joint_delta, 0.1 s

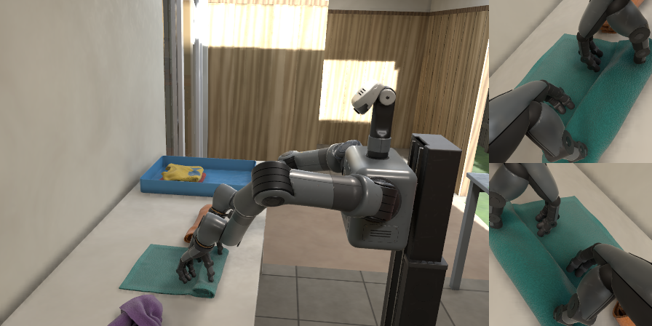R joints 54 51 -70 105 53 -59 51, 576 -78 827, -22 1 -98, 92 34 -20, 62, tips 17 8 123, 27 85 125, 6 88 124, -16 87 121. L joints 100 47 -125 104 66 -25 73, 575 66 827, -22 1 -97, -90 39 21, 62, tips 17 -9 124, 27 -85 125, 6 -88 124, -16 -89 121. Torso joints 629. Base. Camera 321 1264 1605, 10 -95 -30, -99 -11 3

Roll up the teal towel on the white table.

R495504499509488502507509t500496500i500504500m500508500r500503500 L494505502506476499512510t500505500i500496500m500492500r500497500 B500500500
